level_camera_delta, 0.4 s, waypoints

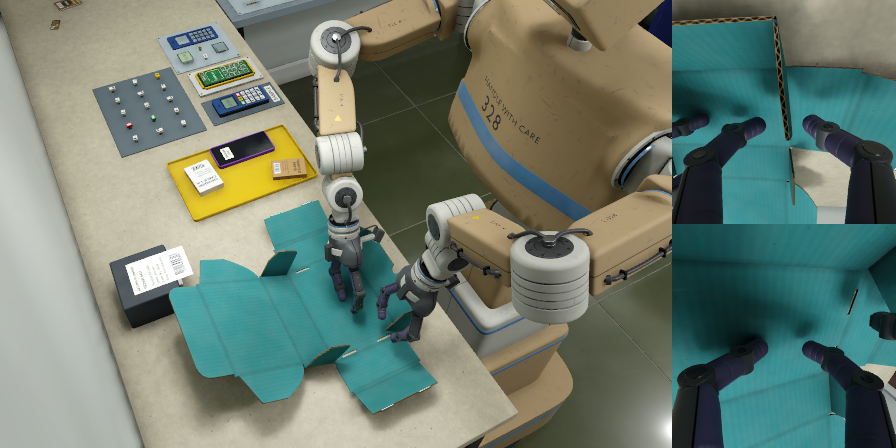R 40 1026 634, 7 90 -43, 46 -41 -78, 30, tips 0 -22 145, 0 24 147. L 116 996 564, -34 94 -8, 43 8 -90, 33, tips 0 25 146, 0 -24 147. Base. Camera 1053, 1 78 63, 100 -2 0

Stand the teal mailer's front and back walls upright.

R501507501500500500516t500485503i500500500 L508446472526486494501t500501500i500499500 B500500500
